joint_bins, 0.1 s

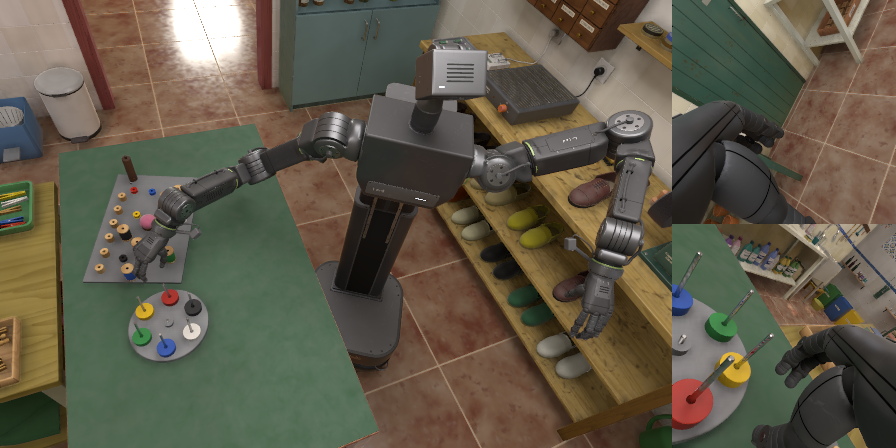R joints -15 41 40 98 42 -61 2, 404 -607 111, 16 -7 -98, 88 -44 18, 44, tips 13 12 104, 20 71 105, 6 66 105, -8 33 56, -18 33 50. L joints 32 122 -31 126 101 -44 23, 394 410 333, 0 0 -100, -100 0 0, 81, tips 13 10 103, 18 -89 104, 3 -90 105, -11 -90 102, -24 -88 86. Torso joints 814. Base. Camera 920 -145 1156, -61 -1 -79, -18 98 12

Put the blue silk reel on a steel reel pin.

131 132 128 112 134 135 118 134 128 128 128 128 128 128 128 128 128 128 128 128 128 128 128 128 128 128 128 128 128 128 255 128 128 128 128 128 128 128 128 128 128 128 128 128 128 128 128 128 128 128
